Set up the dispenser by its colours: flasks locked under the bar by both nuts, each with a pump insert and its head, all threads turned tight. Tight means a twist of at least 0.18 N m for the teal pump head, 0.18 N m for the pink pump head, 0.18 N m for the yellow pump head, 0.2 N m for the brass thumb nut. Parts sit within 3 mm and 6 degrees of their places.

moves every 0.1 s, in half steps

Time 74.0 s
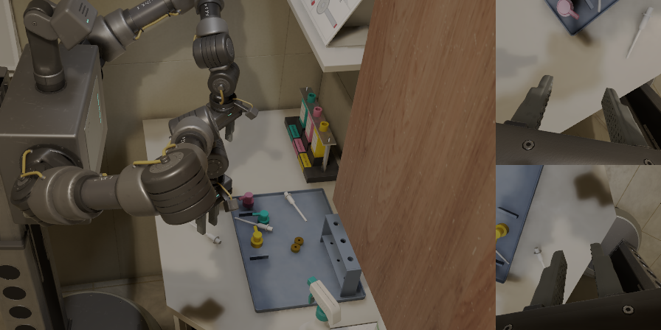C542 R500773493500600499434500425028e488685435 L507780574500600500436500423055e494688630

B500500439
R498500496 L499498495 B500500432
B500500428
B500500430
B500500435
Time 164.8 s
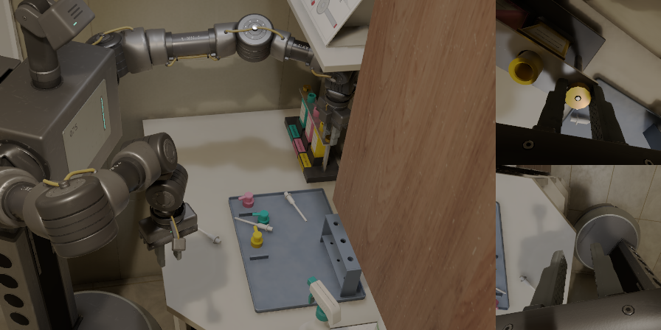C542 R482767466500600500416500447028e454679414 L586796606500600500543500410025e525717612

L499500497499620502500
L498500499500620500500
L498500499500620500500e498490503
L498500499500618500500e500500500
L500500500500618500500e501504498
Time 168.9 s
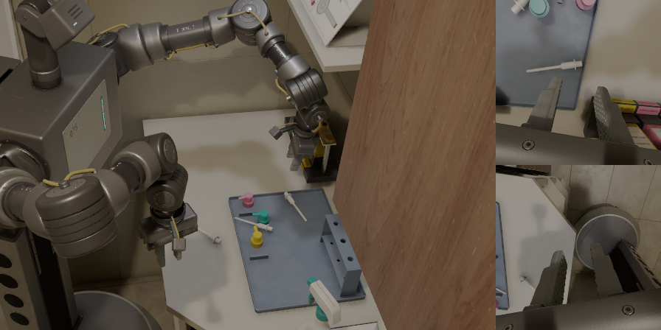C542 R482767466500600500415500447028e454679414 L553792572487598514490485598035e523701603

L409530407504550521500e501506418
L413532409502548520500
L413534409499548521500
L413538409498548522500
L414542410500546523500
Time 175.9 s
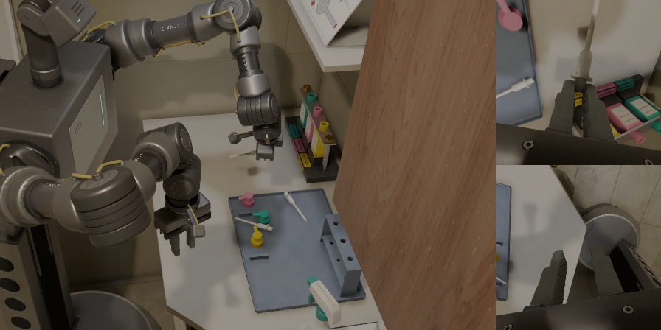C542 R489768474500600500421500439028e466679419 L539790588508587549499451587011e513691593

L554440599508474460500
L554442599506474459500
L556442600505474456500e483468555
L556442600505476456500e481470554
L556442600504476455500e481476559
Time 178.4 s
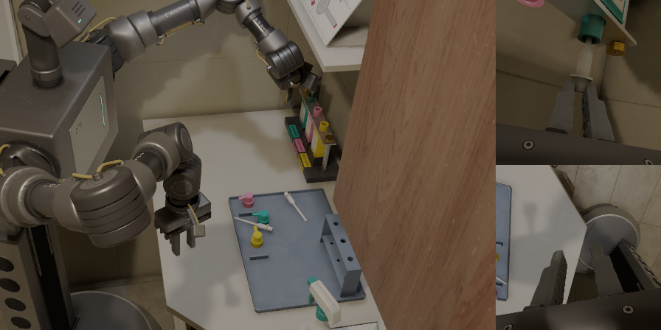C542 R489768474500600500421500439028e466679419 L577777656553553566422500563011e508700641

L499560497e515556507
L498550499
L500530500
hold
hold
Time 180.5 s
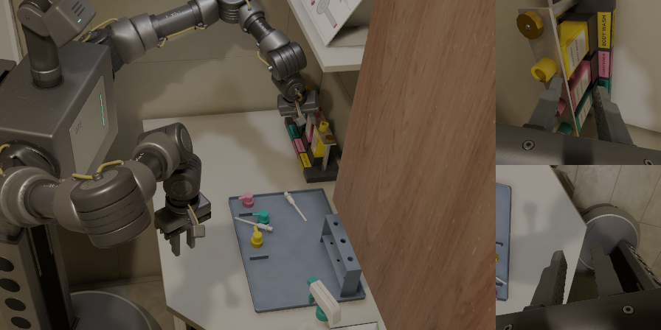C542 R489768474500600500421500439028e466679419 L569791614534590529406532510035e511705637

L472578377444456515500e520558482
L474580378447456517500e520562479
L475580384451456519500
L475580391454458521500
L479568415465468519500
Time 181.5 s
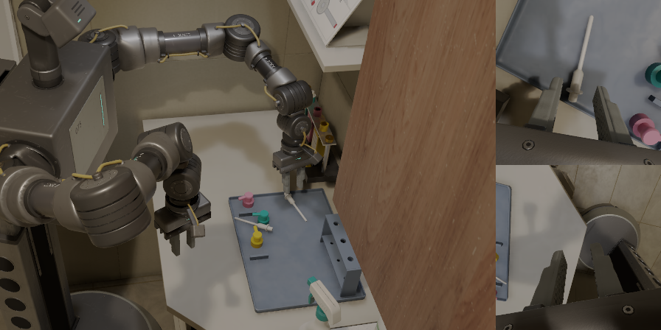C542 R489767474500600500421500439028e466679419 L560818576509598485413500451035e517728630

L500504500
L500524500
L500544500
L500550500
L500544500
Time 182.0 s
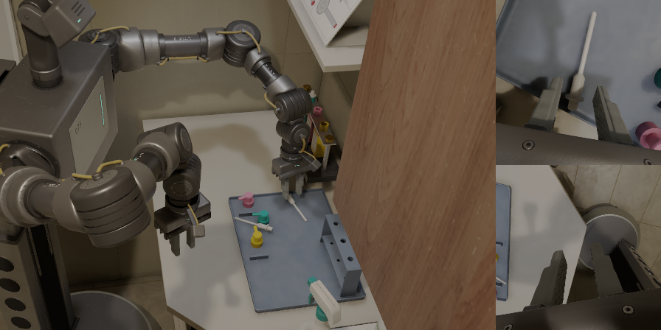C542 R489768474500600500421500439028e466679419 L560824576509598485413500451035e517733629

L500536500
L499524502
L497512501
L500504500
hold
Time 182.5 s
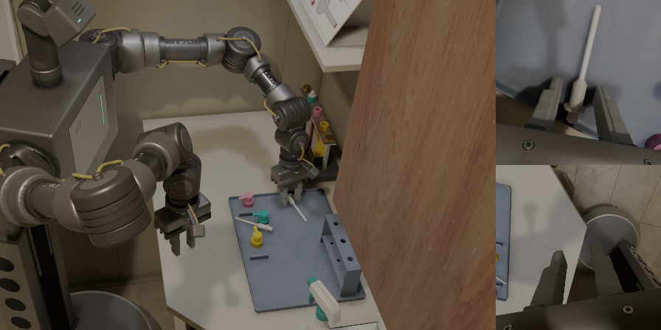C542 R489767474500600500421500439028e466679419 L560831576509598485413500451035e517737628

L500500500500500500494
hold
L500498500500500500494
L500498500500500500494
hold
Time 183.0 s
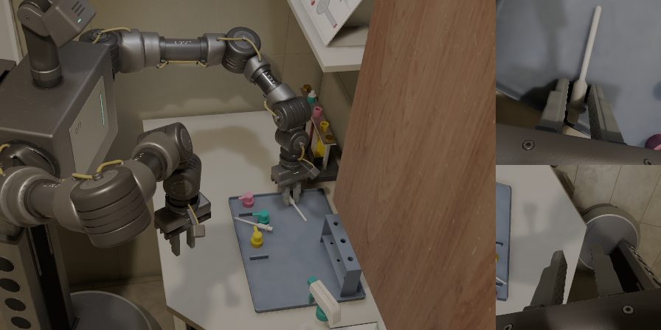C542 R489768474500600500421500439028e466679419 L560831576509598485413500451023e517737628

L500500500500500500494
hold
L500500500500500500494
hold
L500500500500500500495
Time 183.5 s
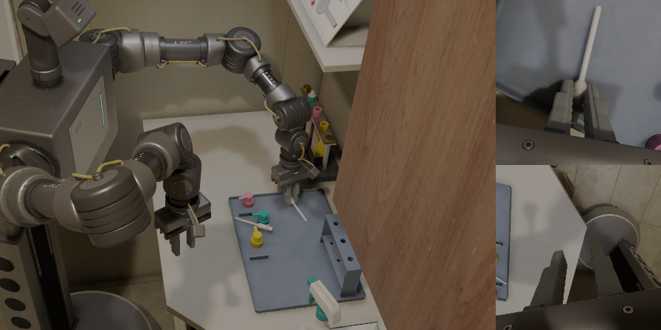C542 R489768474500600500421500439028e466679419 L560831576509598485413500451013e517737628

Le502492497
hold
hold
hold
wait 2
L501496494
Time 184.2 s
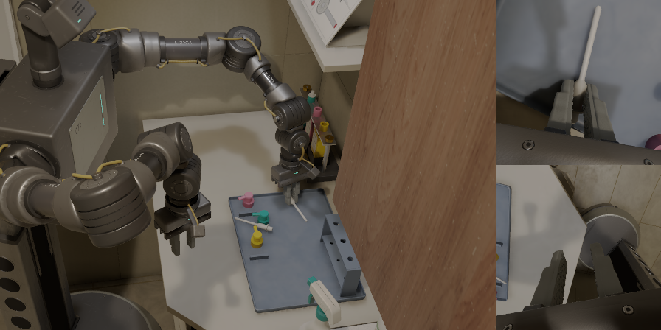C542 R489768474500600500421500439028e466679419 L560831576509598485413500451013e517736628

L506494487
L512494477
L515498472
L513502475
L509506482
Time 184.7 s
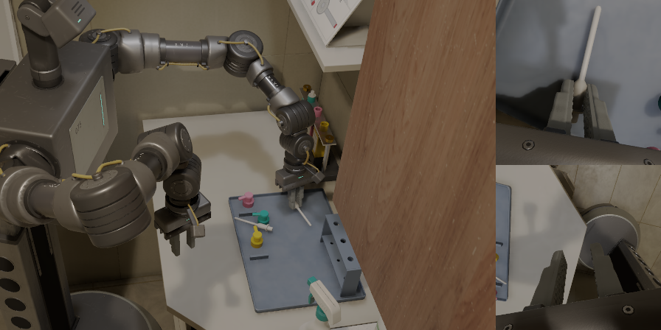C542 R489768474500600500421500439028e466679419 L563830570509598485413500451013e519736622

hold
L501502498
hold
hold
L500500500500500500522
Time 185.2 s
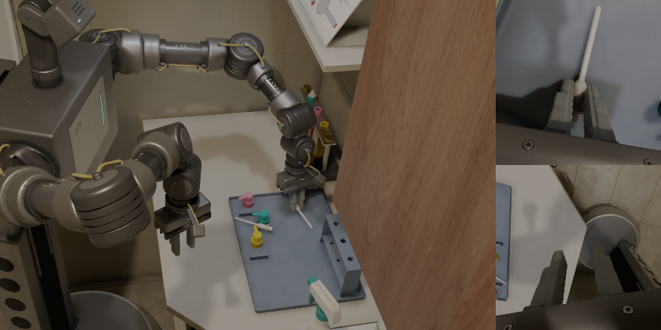C542 R489767474500600500421500439028e466679419 L563831569509598485413500451013e519737620

hold
hold
hold
hold
hold
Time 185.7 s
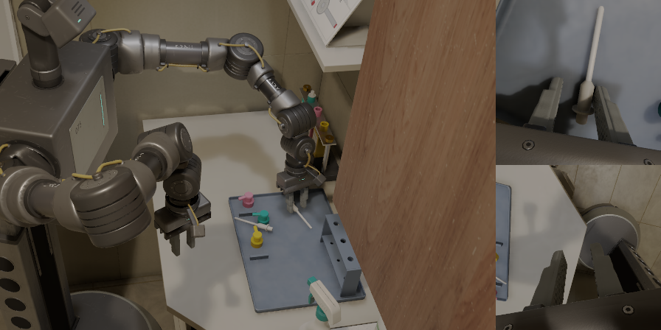C542 R489768474500600500421500439028e466679419 L563831569509598485413500451035e519737620

L499498502498500499500
L496494507491500495500
L492488516482500491500
L488488523477500488500
L487490525473500486500
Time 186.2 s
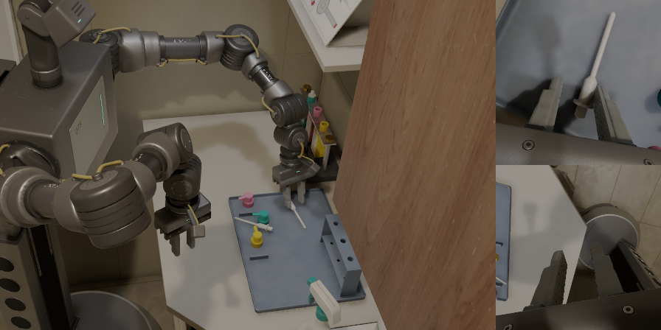C542 R489768474500600500421500439028e466679419 L562829573516595472413500451035e515738633

L486496522475500487500
L490498520478500486500
L494500510486500492500
L498500503
hold
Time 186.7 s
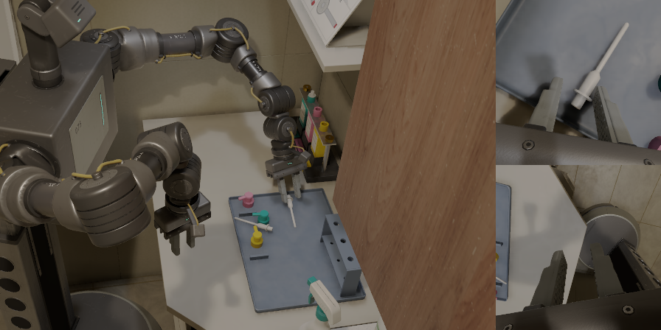C542 R489767474500600500421500439028e466679419 L560829576523589460413500451035e508741648

hold
L497490505506512501504
L494480510514524504500
L493482512517534506500
L493492512517536506494
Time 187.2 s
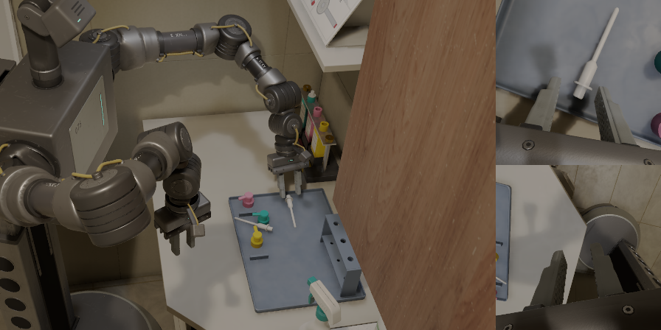C542 R489767474500600500421500439028e466679420 L559826578513593465405501468039e511737644

L493498512515534507500e518472467
L494500510513530506500
L496502507510518504493
hold
L500500500500502500500
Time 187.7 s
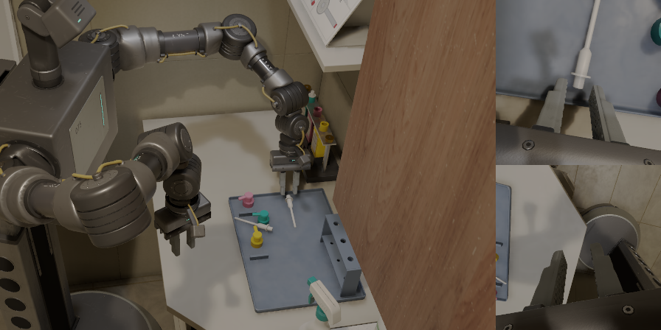C542 R489768474500600500421500439028e466679419 L558826580504596472401500485026e514733638

hold
hold
hold
L500510500
L500522500500502500500
L500522500
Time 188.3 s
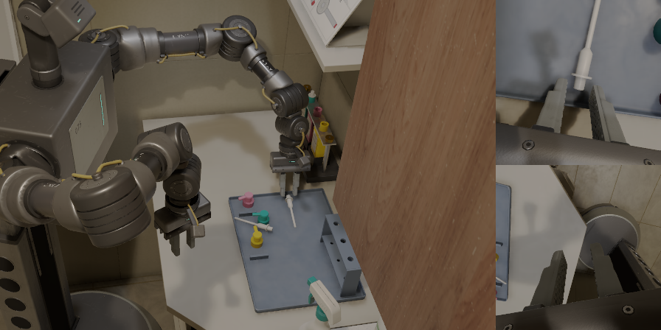C542 R489767474500600500421500439028e466679419 L558828580504596471401500486026e514734638

L500516500
hold
hold
L500500500
L500500500500500500494
hold
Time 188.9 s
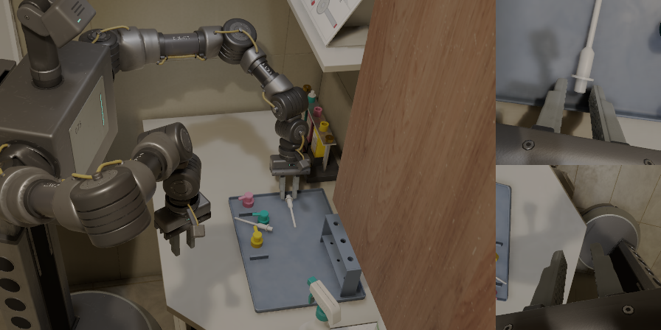C542 R489767474500600500421500439028e466679419 L558831580504596471401500487026e514736637

hold
L500500500500500500494
hold
L498500499500500500494
hold
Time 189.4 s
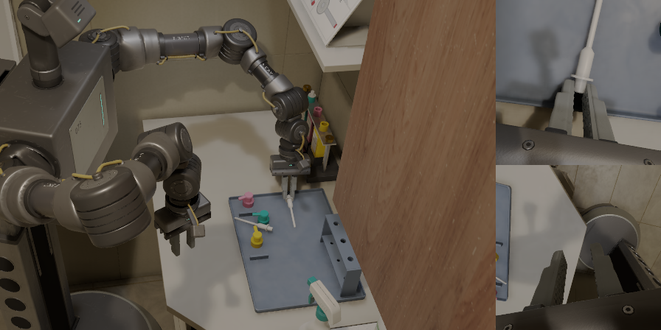C542 R489768474500600500421500439028e466679419 L558831580504596471401500487011e514736637

L500500500500500500496
hold
hold
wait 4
L501470505502502497500
L506436513507504493500
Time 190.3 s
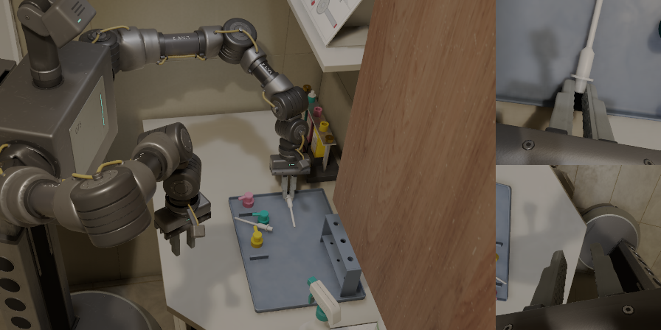C542 R489768474500600500421500439028e466679419 L558829580505596472401501487011e514734638

L513408532519512484500
L520398552532522475500e493412512
L527394568539528470500e490402505
L530396574543528468500e486408503
L531400575548528468500e486422501
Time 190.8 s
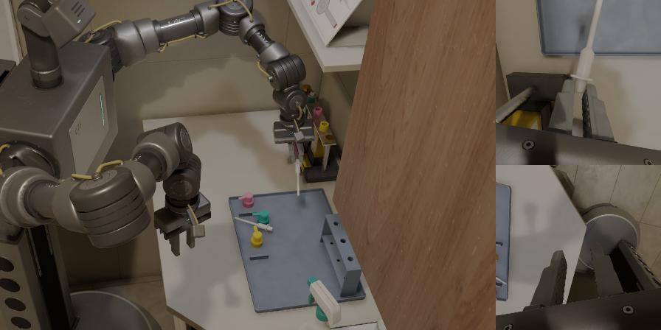C542 R489768474500600500421500439028e466679419 L564803594524597495403524510011e511713641

L530406577551528470500e487432494
L530408577553528474500e488434485
L531410575555528475500e487436483
L530414574556526478500e489448484
L528416573557524479500e492458483
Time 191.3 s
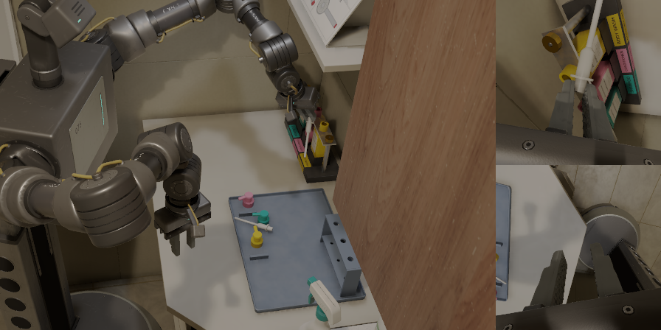C542 R489767474500600500421500439028e466679419 L572779614549582529418532547011e507696639

L530418574559522480500e493464481
L530424574560520483500e495470481
L528432573560516485500e499478478
L526440569559514487500
L520470555548510490500
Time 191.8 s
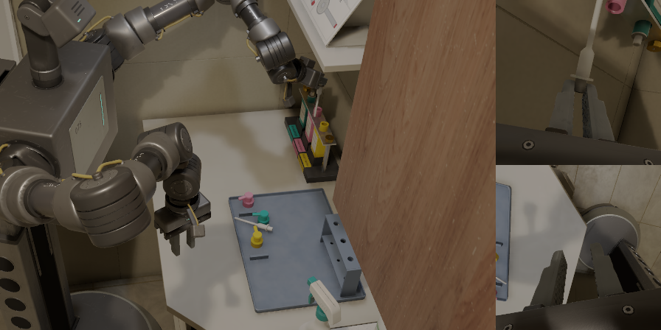C542 R489768474500600500421500439028e466679419 L579759633567550555432510573011e506689635

L515498537535506493500
L509508520519502495500
hold
hold
hold
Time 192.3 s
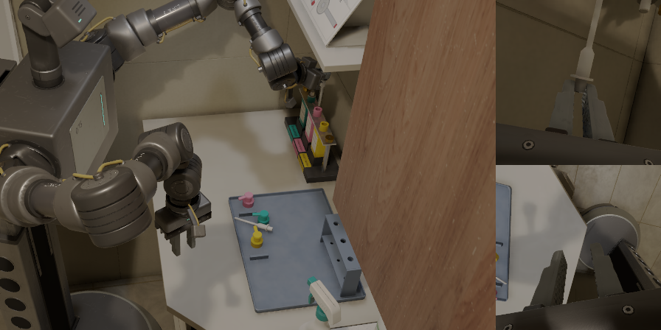C542 R489768474500600500421500439028e466679419 L581759638570538561434500575011e509692632

L497500501
hold
L501502503
L499502502
hold
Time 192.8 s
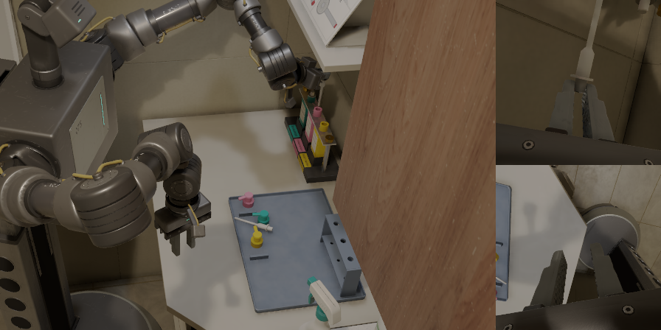C542 R489768474500600500421500439028e466679419 L581760639570538561434500575011e509692632

hold
hold
hold
L500506500
L500516500
L498534499
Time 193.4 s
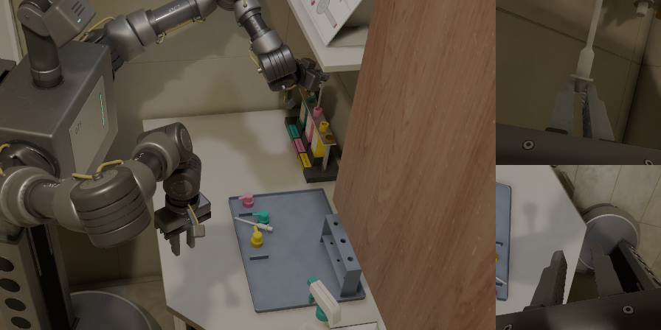C542 R489767474500600500421500439028e466679419 L581761639570538561434500575011e509693632

L500552500
L500564500
L500566500
L500566500e518540483
L500566500
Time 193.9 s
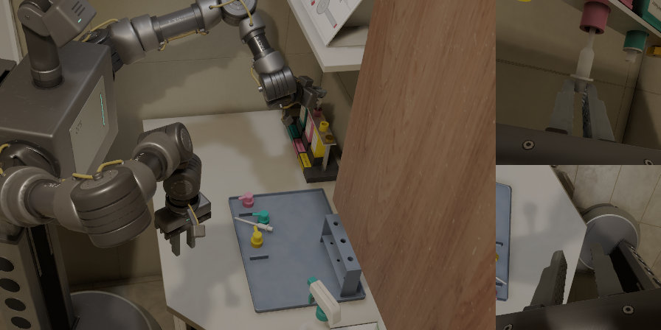C542 R489768474500600500421500439028e466679419 L581777639570538561434500575011e514704629

L498560499
L498552499
L500530500
hold
hold
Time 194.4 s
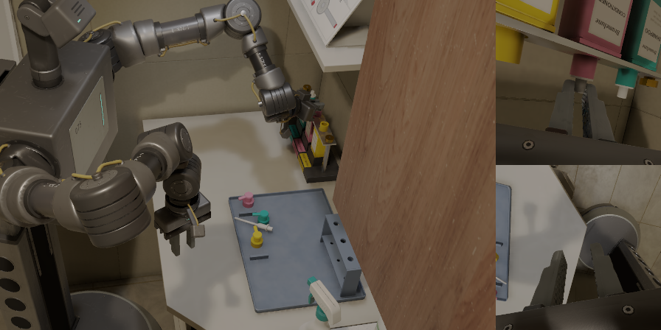C542 R489767474500600500421500439028e466679419 L581787638570537561434501575011e516711627

hold
hold
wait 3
L500502500499500502516
hold
L500502500
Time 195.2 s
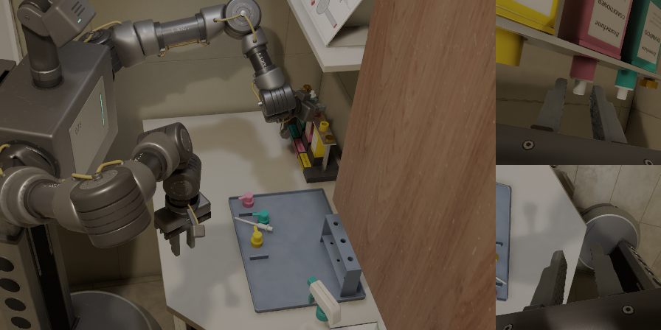C542 R489768474500600500421500439028e466679419 L581788638570538561434500575027e516711627

hold
L498484499
L498454496501502503500
L491438476501504514500
L476444436500510535500
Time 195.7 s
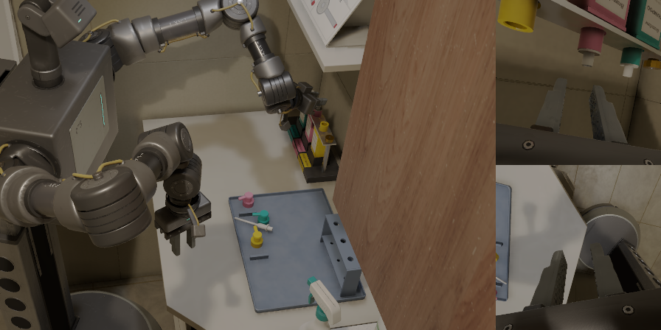C542 R489768474500600500421500439028e466679419 L580780636569541560435497576027e514705628

L461466399499516551503e489432465
L455496379500522561500e494436438
L452524372498526564500e500460432
L450540371495528565500e503484441
L451548374493530561503e508502449
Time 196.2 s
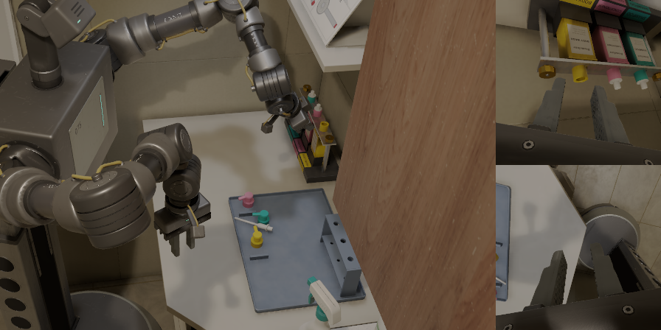C542 R489768473500600500421500439028e466679419 L568780606549573547461470587030e513692615

L451554374490534559500e512516449
L451558374486536557500e514524450
L451562376484536553500e514532450
L452564379481536550500
L453568382481538547500
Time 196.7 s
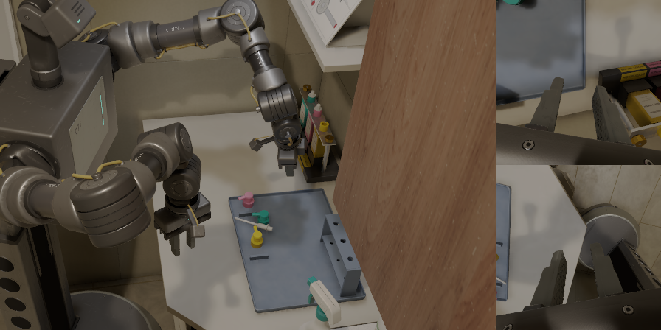C542 R489768474500600500421500439028e466679420 L554797570515596523512475596033e517699601

L454572387478538543500
L455578393476536539500
L464574410478530531500
L475568438484520523500
L486550466490510513500
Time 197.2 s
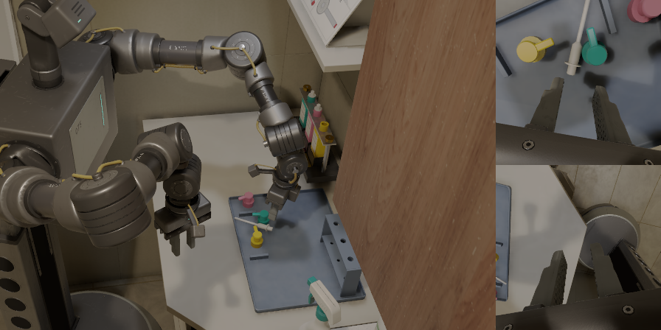C542 R489768474500600500421500439028e466679420 L545816547489599506541499591033e519716588

L493524489
hold
hold
hold
hold
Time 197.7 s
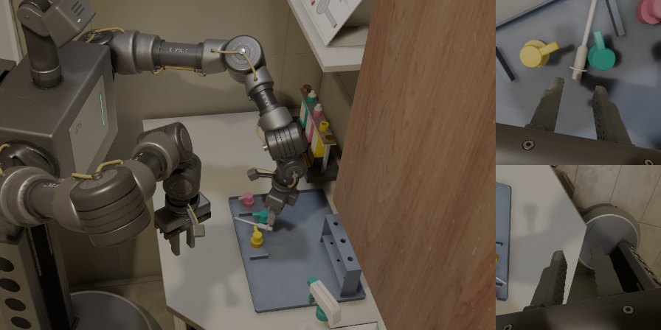C542 R489767474500600500421500439028e466679419 L544818547489599505541500591033e519718587

hold
L503498499
hold
hold
hold
L500524500
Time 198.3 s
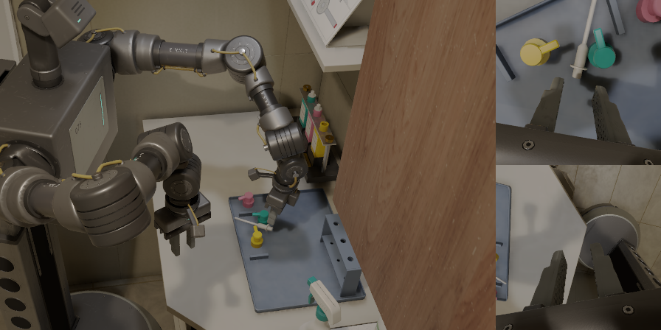C542 R489768474500600500421500439028e466679419 L545818547489599505541500591033e519718587

L500546500
L500552500
L500544500
L498534499
L498524499e500528500
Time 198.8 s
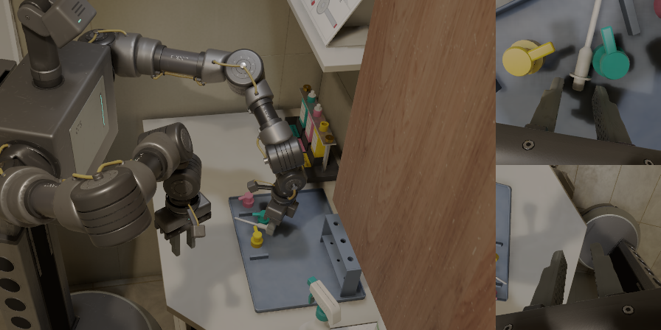C542 R489768474500600500421500439028e466679419 L545829546489599505541500591033e520727585

L499512502
hold
hold
L500500500500500500494
hold
hold
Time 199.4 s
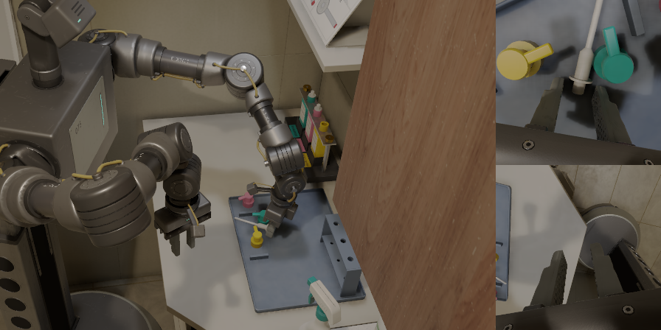C542 R489768474500600500421500439028e466679419 L545831546489599505541500591033e520729585

hold
L500500500500500500494
hold
L500500500500500500494
hold
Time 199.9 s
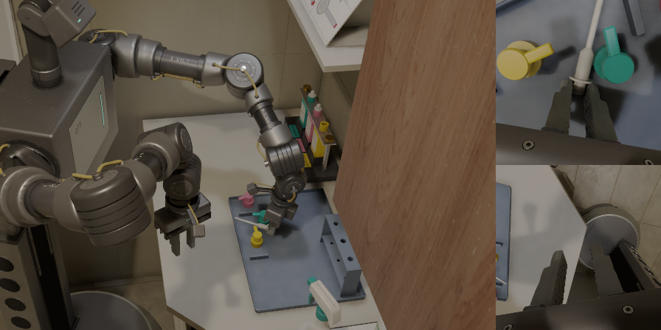C542 R489768474500600500421500439028e466679419 L545831546489599505541500591015e520729585

L500500500500500500495
hold
L500500500500500500496
hold
hold
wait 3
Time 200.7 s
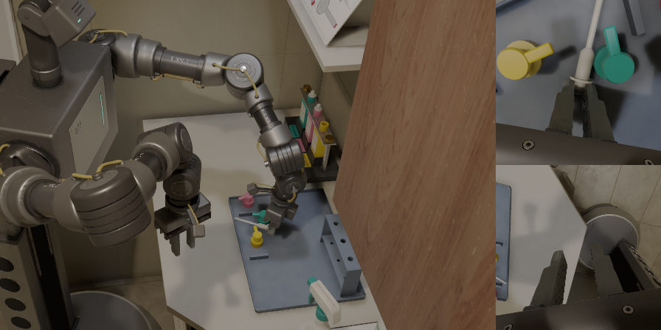C542 R489768474500600500421500439028e466679419 L545831546489599505541500591011e520729585

L497466498
L497430498501500498500
L498400511504496490500
L498386527505492484500
L503380549507488476500
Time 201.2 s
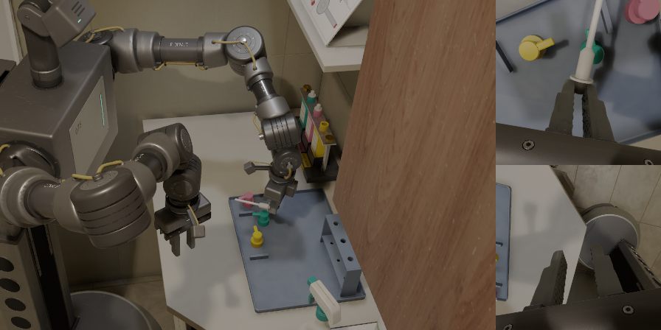C542 R489768474500600500421500439028e466679419 L545808550498600507537494593011e520715592

L510384567509484473500
L517390580510482469500e477406568
L521394588510482461500e465394558
L525396590510480457500e458400554
L527396589508478456500e458420554
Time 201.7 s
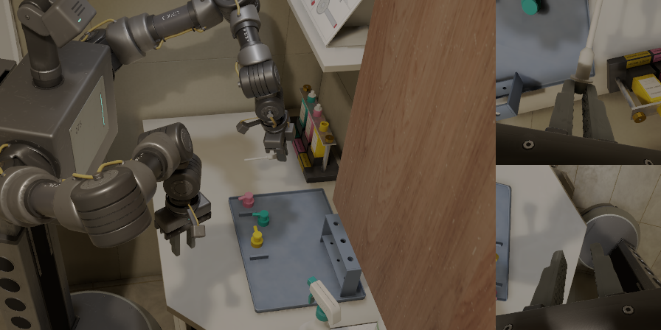C542 R489768474500600500421500439028e466679419 L550779572530594518516477596011e512689609

L534400591507478450500e459434552
L541406591505478447500e453430539
L547412592503478445500e456442534
L552418591501480444500e466464536
L558428585499482443500e480484537
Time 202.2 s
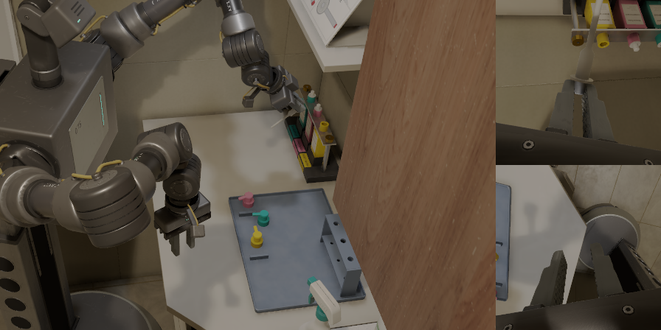C542 R489767474500600500421500439028e466679419 L562755596566569529484475596011e501673621

L564436584498482442500e491500534
L568454581496486441500e503518530
L572472577496488441500e515534525
L572506570494492445500e535566524
L567540560495494450500e549590516
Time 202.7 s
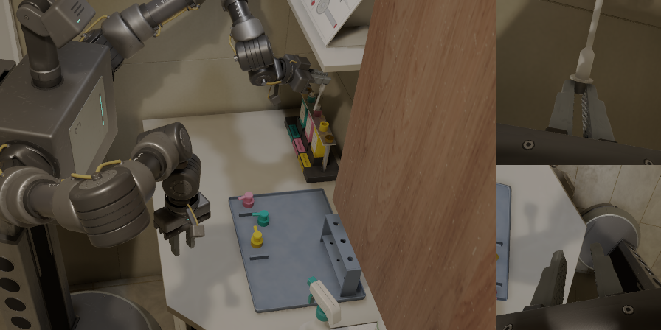C542 R489767474500600500421500439028e466679419 L580749616589530536465494593011e503680630

L544564539496496467500e547586500
L523566516498498485500e535564489
L506540501500500496500
L497514498
hold
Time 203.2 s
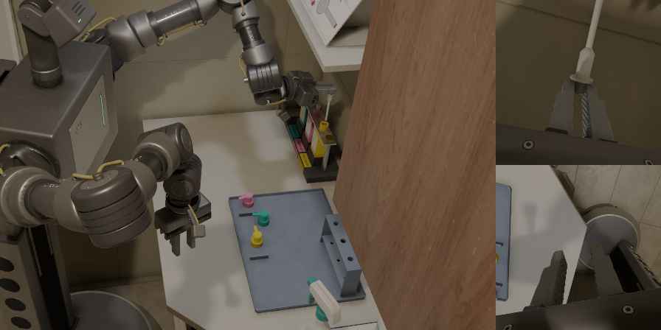C542 R489768474500600500421500439028e466679419 L584759620591520536463499593011e510694629

hold
L502502501
hold
L501504498
L499510497e503512507
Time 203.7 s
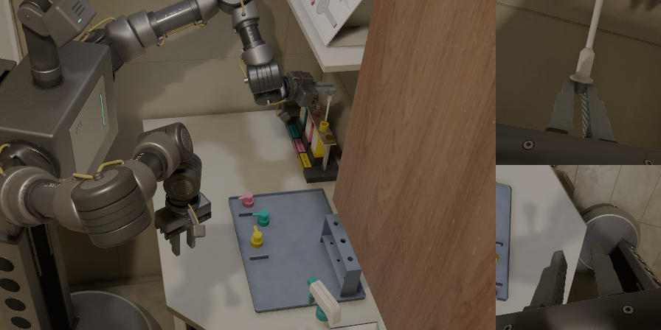C542 R489768474500600500421500439028e466679419 L585760620591521536463499593011e511694629

L498524499e509532512
L499544502e515546507
L502560501
L501568498e516560500
L499568497e511572516
